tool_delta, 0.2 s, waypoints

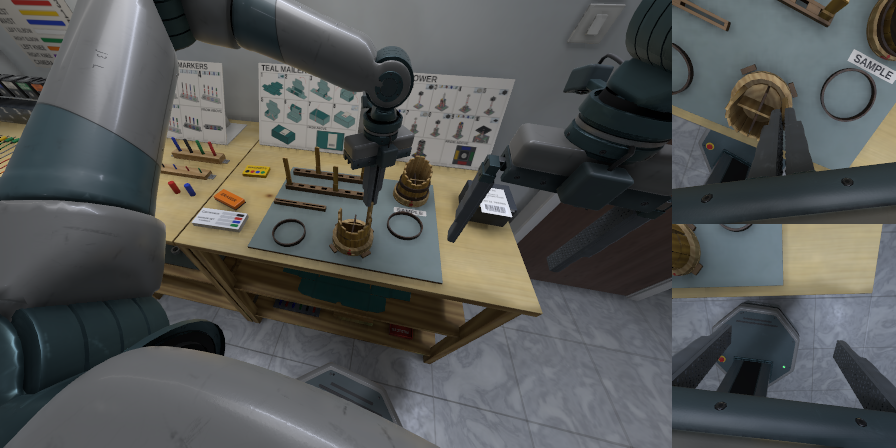R 249 276 192, 0 100 0, 93 0 -38, 128. L 83 377 401, 0 100 0, 93 0 37, 4. Base. Camera 521, 0 76 65, 100 0 0

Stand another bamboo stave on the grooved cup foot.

R500500500500500500500 L500497501500500500496 B500500500
